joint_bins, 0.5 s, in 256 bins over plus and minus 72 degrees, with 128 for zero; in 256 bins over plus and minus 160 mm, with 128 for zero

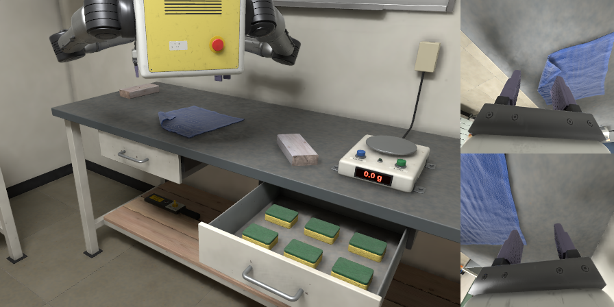R joints 57 41 -61 91 67 -98 4, 552 -258 321, -4 0 -100, 63 -78 -3, 57. L joints 68 27 -74 95 71 -97 64, 534 100 359, 0 0 -100, -1 -100 0, 55. Torso joints 481. Base. Camera -1157 212 700, 88 -26 -40, -28 -96 1

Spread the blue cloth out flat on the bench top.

134 109 116 109 127 132 69 71 121 119 123 130 120 131 138 83 128 128 128 128
